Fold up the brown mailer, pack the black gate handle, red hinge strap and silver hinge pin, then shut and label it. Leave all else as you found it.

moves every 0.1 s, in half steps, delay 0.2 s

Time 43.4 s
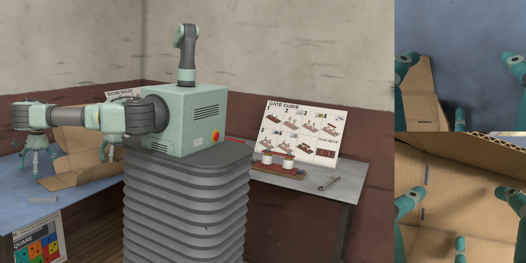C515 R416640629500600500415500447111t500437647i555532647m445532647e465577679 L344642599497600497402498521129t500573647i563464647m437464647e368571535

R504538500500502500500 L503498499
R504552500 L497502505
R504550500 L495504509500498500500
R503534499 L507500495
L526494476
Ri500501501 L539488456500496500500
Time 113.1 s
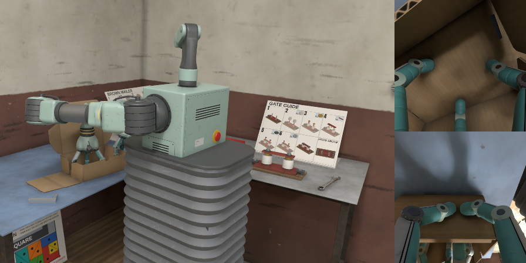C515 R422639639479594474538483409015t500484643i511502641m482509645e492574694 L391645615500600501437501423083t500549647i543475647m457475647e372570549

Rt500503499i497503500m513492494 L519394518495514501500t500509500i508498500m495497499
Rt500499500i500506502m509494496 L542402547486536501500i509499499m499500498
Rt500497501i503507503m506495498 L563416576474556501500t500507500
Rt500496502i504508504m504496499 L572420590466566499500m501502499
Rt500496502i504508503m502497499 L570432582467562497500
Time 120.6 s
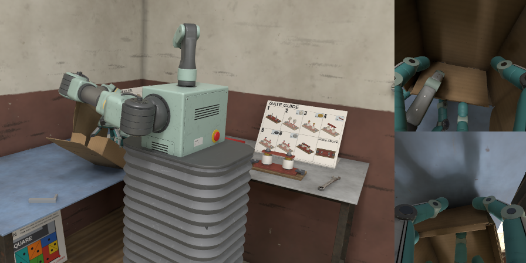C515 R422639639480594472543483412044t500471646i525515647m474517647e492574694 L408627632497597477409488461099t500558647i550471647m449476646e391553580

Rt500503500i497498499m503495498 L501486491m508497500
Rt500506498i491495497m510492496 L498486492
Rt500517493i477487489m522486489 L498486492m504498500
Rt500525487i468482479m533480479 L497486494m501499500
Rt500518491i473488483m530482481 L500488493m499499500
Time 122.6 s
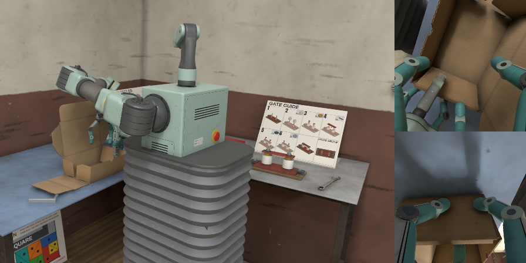C515 R422639639480594472543483411040t500474647i525517648m475512647e492574694 L406619630498597476409488461099t500558647i550471647m450471647e390547577

Ri495497499
Rm505500499
hold
Ri496499498m505500498
hold
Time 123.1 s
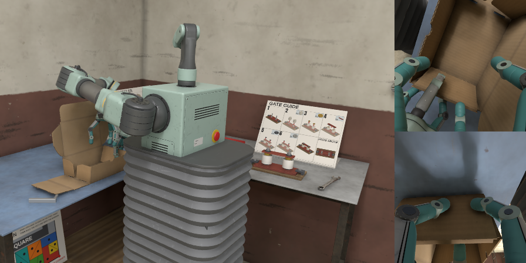C515 R423639639480594472543483411036t500474647i523513647m477512647e492574694 L406619630498597476409488461099t500558647i550471647m450471647e390547577

R499500497t500501500i496498499m504499499 L504498498500496500500
R499504497504498498500t500505499i493496498m507496498 L510496503500492500500
R498508499506496497500t500508497i489494496m510494496 L516496509502486501500
R500508500t500509497i488494495m512493495 L518496513502484501500
R502508501t500506497 L516498509502486501500
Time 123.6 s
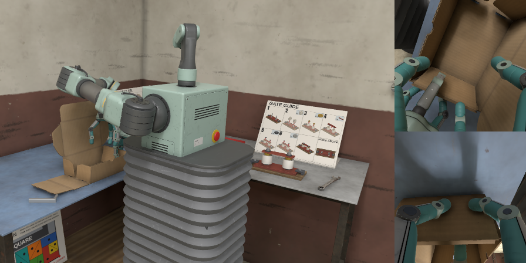C515 R422639639481594473544483412030t500477646i520510646m480512646e492574694 L407618630498597475410488459099t500558647i550471647m450471647e390547577

R503506499501500498500t500505498i490497496m510494496 L511498504
Rt500503499i491499497
Rm511494496
Ri493500498
Ri493501498
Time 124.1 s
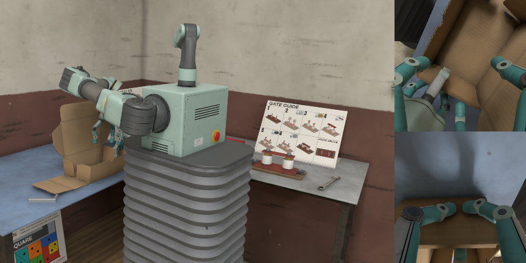C515 R422640639482595474545485412018t500484643i514505643m482510645e490574693 L409618632499597476413488452099t500558647i550471647m450471647e392548579

R503504499m512493495
hold
Rt500501500m511493495
hold
Ri492502498
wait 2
R503502499
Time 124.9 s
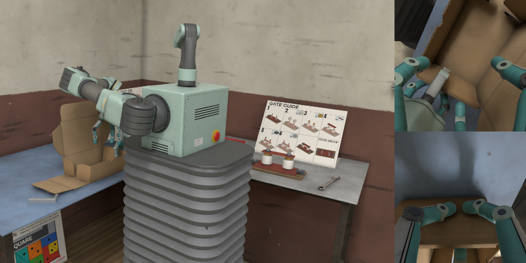C515 R422640639482595474545485412018t500484644i514505644m482510645e490574693 L409618632500597476413488452099t500558647i550471647m450471647e392548579

R503498499
R503496499496500502500i492503498
R503494499491500504500
R503494499490500506500m512493494
hold
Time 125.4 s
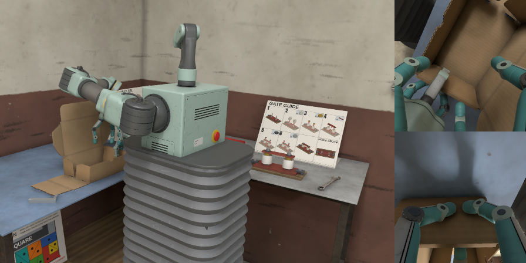C515 R422640640482595473545484412018t500484644i514505644m482510645e491573693 L409618632500597476413488452099t500558647i550471647m450471647e392548579

Rt500502499i493499497m511494496
R500496496t500499501i497501499m507497498
hold
hold
Rt500502500i495501499m509495497
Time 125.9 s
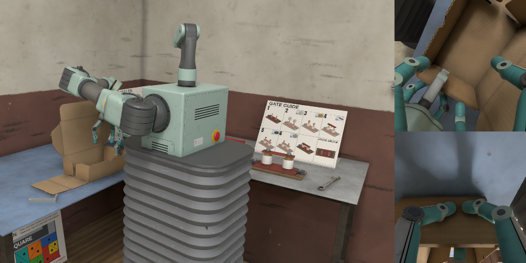C515 R423640640480593470545482413018t500483644i514504644m482510646e493575694 L409618632500597476413488452099t500558647i550471647m450471647e392547579

hold
Rt500502499
R500498496503500499500t500502499 L499498495
R498496496510498494500t500500499i498502499m506497497 L489498480510504499500
R497496494518496489500t500496501i502505501m502500499e454470487 L475498463519510499500
R495496493526494483500t500494502i506507502m498502500 L466500443526508499500
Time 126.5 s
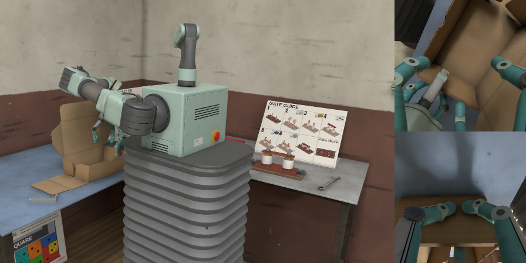C515 R423640640480593470545482413018t500484645i514504644m482510647e493575694 L409618632500597476413488452099t500558647i550471647m450471647e392548579

R494496490534496478500t500494502i506507502 L462504434529506498500
R494498490537498475500t500495502i506506502m498502500 L470506441527502497500
R496500491540500475500t500499501i501502501m502500500 L477508456524500498500
R499502495534500478500t500506498i493497498m508495497 L488504477
R502502497526500483500t500513495i484491493m516491493 L497502489507500500500
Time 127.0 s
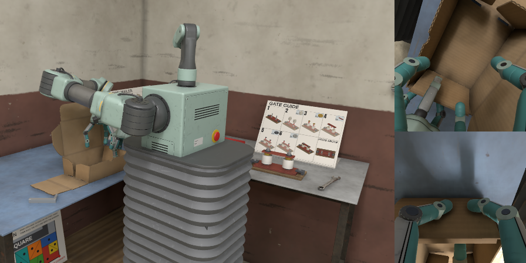C515 R422639639492599488546493412030t500477646i520511646m479512647e480567689 L403619623500600493411496455099t500558647i550471647m450471647e379549562

R503500499515500490500t500519491i476487486m524486486
R504496500t500514493i482490489m519489489
R503496502503500499500t500511495i487495493m517489490
Rt500506497m513492492
Ri492499496
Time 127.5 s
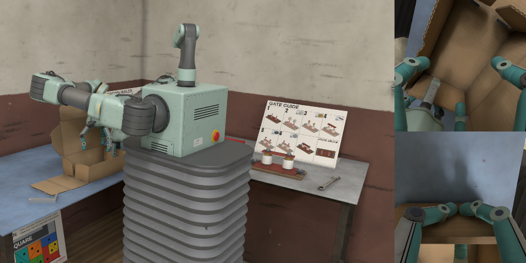C515 R422640639504600505546503411006t500488642i507501640m488508643e468561683 L401620620500600500411500455099t500558647i550471647m450471647e376551556

Rt500508496i490498495m515491491
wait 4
L503498499
hold
hold
Ri490498495
L501496498
hold
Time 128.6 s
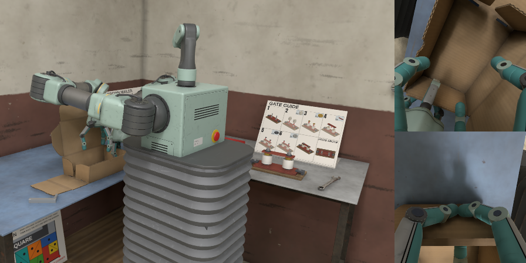C515 R422640639504600505546503411006t500489643i507501640m488508643e468561683 L401620620500600500411500455099t500558647i550471647m450471647e376551556

hold
R501500498
R501504498
R501508498
R501510498
Rt500509496i488497494m517490491
Rt500511495i486496492m519489489
Rt500513493i484495490m521487486
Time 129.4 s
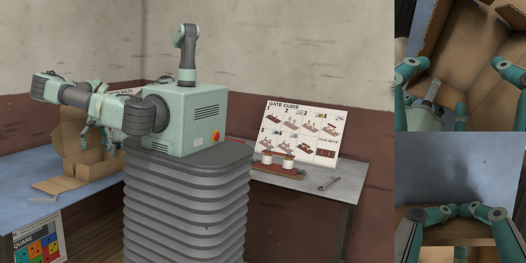C515 R422641639504600505546503411006t500489642i507500640m488508643e468562683 L402620620500600500411500455099t500558647i550471647m450471647e376551556

Rt500514492i483494488m523486484
Rt500513492
Ri483495489
hold
R502504497t500510495i487496492m517489489 L501498498
R500498496500498500500t500503498i495499497m506496497
R500494496496498502500t500501500i499500500m501500500
R502492497486496508500t500501500i499500500
R503490499475498515500 L504496500
R505490503467500520500 L514494515491498499500
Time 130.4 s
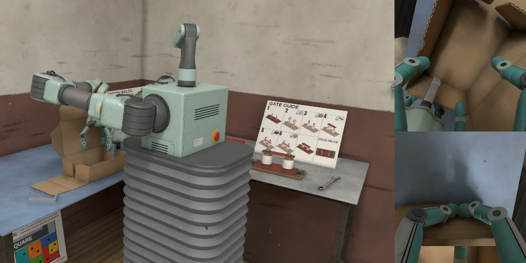C515 R422641639503600504546503411007t500488643i507500641m486508644e469562683 L401620620500600500411500455099t500558647i550471647m450471647e376551556

R507490504464500523500t500502499m503498499 L527490534481498501500
R508492507465500524500m504498498 L536490553471498502500
R506494506469500521500t500502498 L541492561468500503500
R504496505478500515500t500503498m505497497 L533496554471500502500
Rm506497497 L525498540478500501500
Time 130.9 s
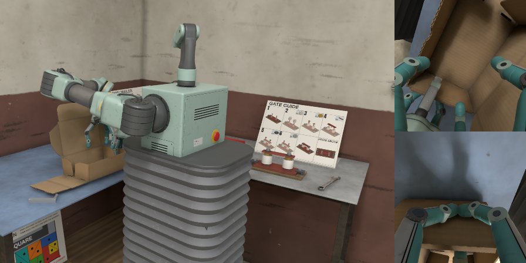C515 R422639639488597481547489413008t500489643i507500641m486509645e483569691 L405619626500599488411495454099t500558647i550471647m450471647e381549565

Rm506496497
Rm507496496 L505498503
Rt500503498i498499499
Rt500504498m508495496 L502498497500500500500
hold
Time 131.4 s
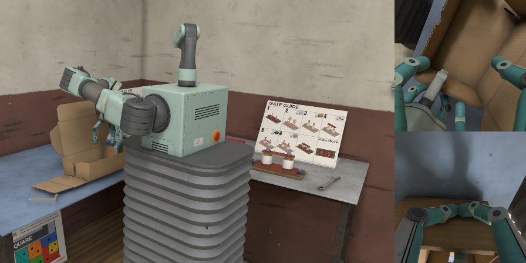C515 R422639640483595473548484414008t500489643i507500641m486509645e490572693 L409619633499597476411488455099t500558647i550471647m450471647e392548580

Ri497499498m509495495
hold
Rm509494495
Rt500505498i496499498m510494494
L499498495
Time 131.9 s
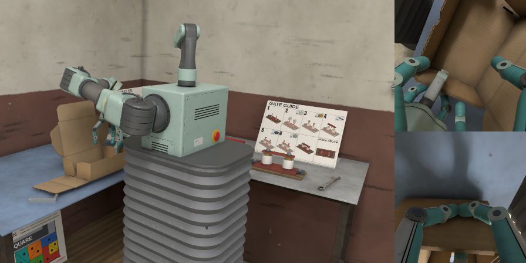C515 R422639640483595474548484414007t500489642i508500641m486509645e490572693 L410619633499597476411488455099t500558647i550471647m450471647e392548580

hold
Ri495499498m511493494
Rm511493493
Rm512492493
Ri494499497
Rt500505497m512492492 L503500495500498500500
Rm513492492 L505508491500492500500
Ri494498497m513491492 L506514490501490503500
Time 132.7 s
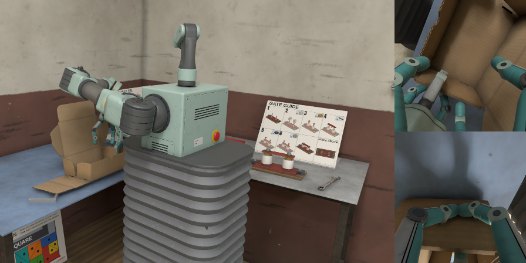C515 R422639640483595474548484414007t500489643i507500641m487509645e490572693 L409619632499597476411488455099t500558647i550471647m450471647e392548580

Rt500506497m513491491 L503518490
Rt500504498i493498496 L501516491
Rm514491491 L500516493
R500496496500498500500t500502498i495500496m512492491 L498518492498500499500
R501494494500492500500t500502498 L498518492m498500501
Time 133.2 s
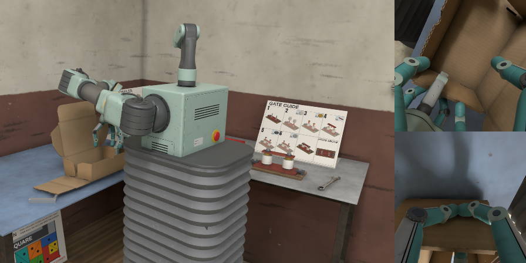C515 R422639640484595474548484414007t500489643i508499641m487509644e490572693 L410622632499597477414488451099t500558647i550471647m451471646e391550579

R500492493500490500500t500502498i495501497m511492491 L498518492
Lm496500502
Ri496502498 Lm495500502
Rm512494491 Lm494500502
Ri496503499 Lm493500502
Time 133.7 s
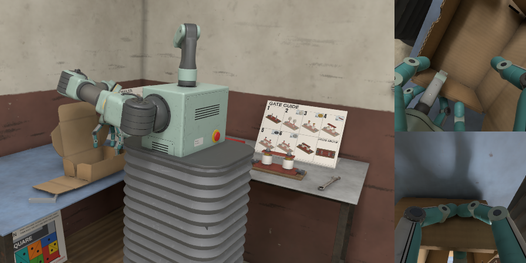C515 R423639639485595473551484416008t500487643i507499639m486507644e489572693 L410622632500598479413489451097t500558647i550471647m453471645e390550578

Lm493499502
R501494498m513495491 Lm492499502
Ri497503499
R501494498t500504498 Lm491498502
Ri497504500 Lm490498502
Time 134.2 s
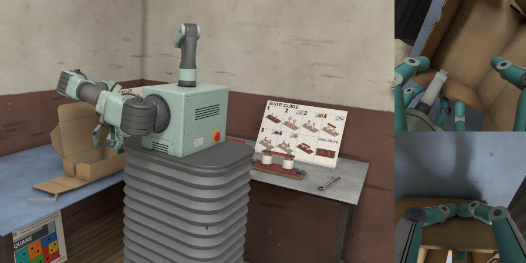C515 R422639639485595473551485416008t500487642i507499639m486508644e489572693 L410622632500598479413489451097t500558647i550471647m453472646e390550578

R499494497t500496500i506511503m507498493 L498514492m490498501
R499496495499502502500t500491502i511515505m504500495 L496512491m489498501
Rt500488503i514518506m501501497 L496512491
R500500496500502500500t500489504i512516506m498501500 L495510493m488499500
R501500498i509512504m496502502
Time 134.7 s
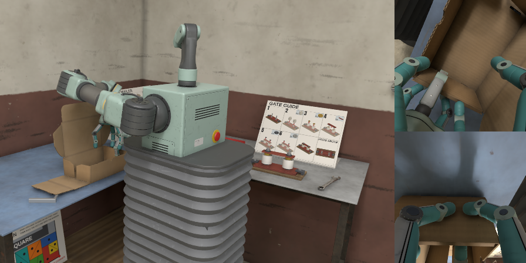C515 R422639638484595473551485415019t500481644i516508643m487509641e489572693 L410623631500598479413489451099t500558647i550471647m451470647e390550578

Rt500498501i506507502m495502503
Ri501497500m494503504
Rt500501500i498492499m495502504
Ri496492499m496501503
Lm492501499
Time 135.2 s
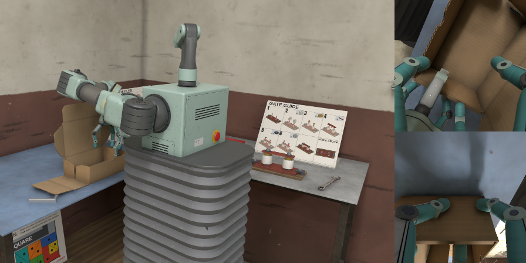C515 R422639638484595473551485415039t500473646i526520647m481512645e489572693 L410622631500598478413489451100t500558647i550471647m449470647e390550578

hold
Ri499499500
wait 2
L498498496
L497490498496500500500m493502500
L497488498
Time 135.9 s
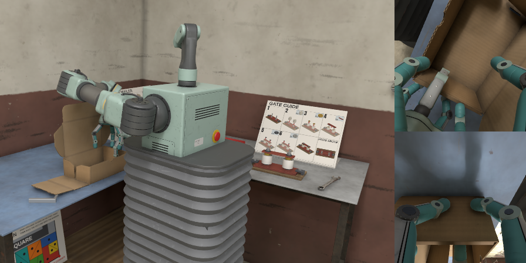C515 R422639638484595473551485415036t500474647i522513647m477513647e489572693 L410623631500598478413489451100t500558647i550471647m449470646e390551578

Lm499501500
L501498494m505500501
L501508494m507499501
L500514493m506499500
L498518492
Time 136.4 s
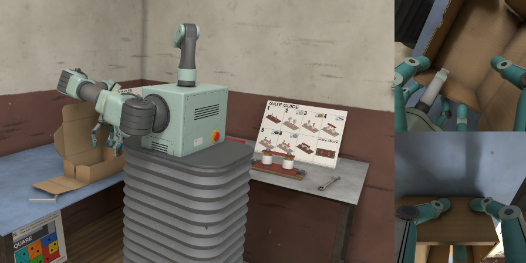C515 R422639639484595473551484415036t500474647i522513647m477513647e489572693 L409622631500597476413488452102t500558647i550471647m445471647e390549578

L497524489m503499500
L497526489m503499501
L498526487m504499502
hold
L500522488491500499500
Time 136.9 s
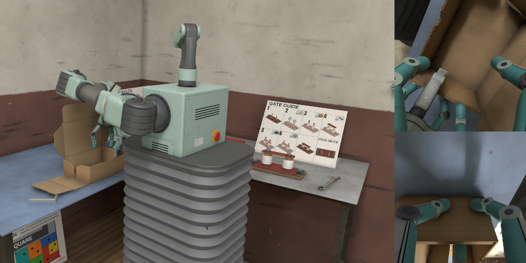C515 R422639638484595473551485415036t500474647i522513647m477513647e489572693 L409623631499598480413489451100t500558647i550471647m448471645e389551577

hold
Lm503500503
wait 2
R499476497t500492500i507504500m493504500 L503494488m503500504
R503452499500502500500t500484500i515508500m486509500 L498472483
R516424509503510495500t500478500i520511500m480512500 L479466453493498500500
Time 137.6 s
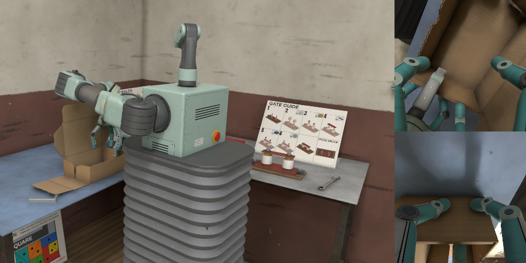C515 R422639638484595473551485415036t500474647i522513647m477513647e489572693 L408624631499598481413490451100t500558647i550471647m450471645e388551576

R532408516507522488500 L456468424500494500500m502501501
R534404513510536483500 L440478396506490501500m499501499
R522412499512548479500 L432484386509488501500m498500498
R488446472510558478500e444452477 L431486388511490502500m498500498
R457480450510564478500 L430486390511490502500
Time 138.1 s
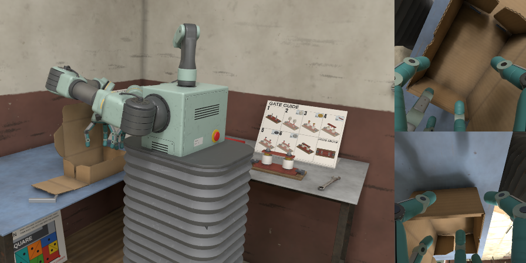C515 R426625641486597478540485410082t500451647i542524647m458525647e491563694 L403619621500598480415489449098t500558647i550471647m452471649e382547566

R431508432508568482500 L431486391512490500500
R420522423510570483500 L431488391512488500500
R419532421511570485500 L433488392512488500500
R422542427511568488500 L437486394511490502500
R439566453510560490500 L446488409509492501500
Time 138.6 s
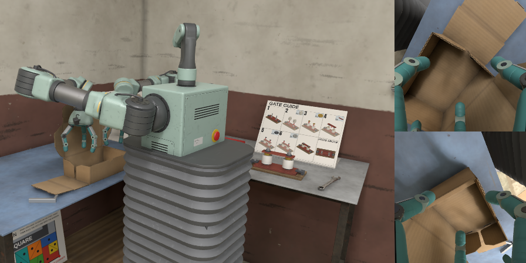C515 R418620632494599489493489401084t500450647i543525647m457525647e473557685 L387616598501599488419494442099t500558647i550471647m450471647e370545537

R456584479509548492500 L459490430506494501500
R477586503507532495500 L476494461
R490570513505520499500
R499542513
hold
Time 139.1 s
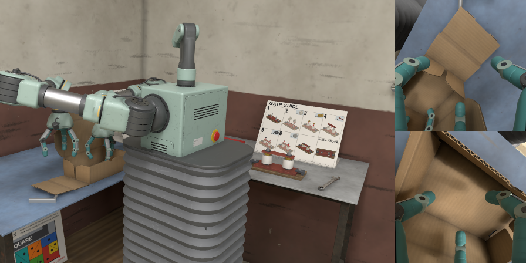C515 R405635623500600498453499412084t500450647i543525647m457525647e456566672 L376615580501600495423498437100t500558647i550471647m450471647e369546513

R502502501
hold
hold
hold
hold
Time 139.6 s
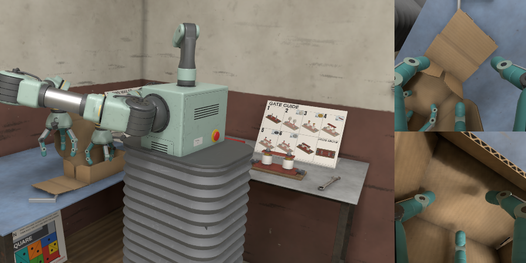C515 R404640625500600500449500414084t500450647i543525647m457525647e456570672 L376615579500600495423497436100t500558647i550471647m450471647e369546513

hold
hold
R503496502 L503496502
R505496503 L505496503
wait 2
L503498502
hold
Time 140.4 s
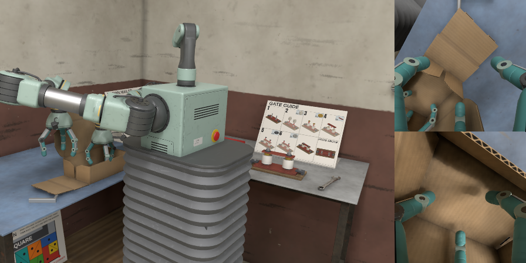C515 R404640625500600500450500414084t500450647i543525647m457525647e456569672 L376614580501600495423497436100t500558647i550471647m450471647e369546513

hold
R502518497
R500536496 L498496499
R501552494501500498500 L475498499
R501550498 L449500500501500498500
R503536499 L435502513
